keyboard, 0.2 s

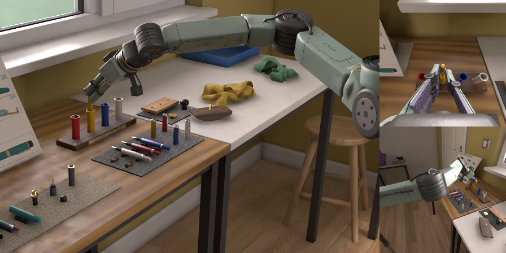R -231 552 1594, -61 69 39, 55 0 84, 13. Base. Camera 680, 1 37 93, 100 -4 0

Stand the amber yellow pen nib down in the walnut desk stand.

> f6 x12
